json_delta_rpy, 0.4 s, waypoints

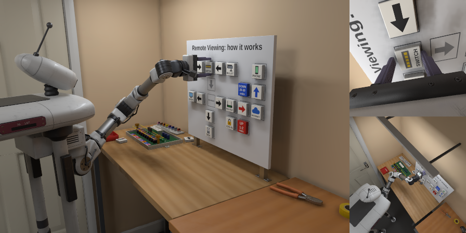R 755 -316 430, 96 -29 -1, -1 -1 -100, 58. Base. Camera -317 -1136 523, 70 68 -23, 69 -72 -3

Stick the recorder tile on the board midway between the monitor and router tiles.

{"arm": {"position": {"x": 3.0, "y": -0.9, "z": -4.1}}, "base": {"forward": -0.2, "left": 0.1, "turn_left": 0.0}}
